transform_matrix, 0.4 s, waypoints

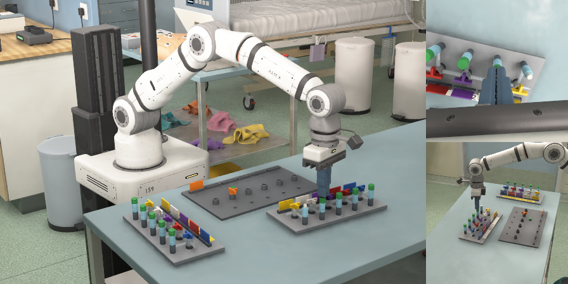R 730 87 948, 0 0 -100, 13 -99 0, 0. Base. Camera 1713 -1031 1604, -74 59 -34, 63 77 -3
matrix: 0.992 0.128 0.004 0.730 0.128 -0.992 -0.004 0.087 0.003 0.004 -1.000 0.948; gripper: 0.000
base: 0.000 0.000 0.000

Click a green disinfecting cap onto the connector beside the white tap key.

matrix: 0.993 0.117 0.007 0.730 0.117 -0.993 -0.003 0.087 0.007 0.004 -1.000 0.944
base: 0.001 0.000 0.000
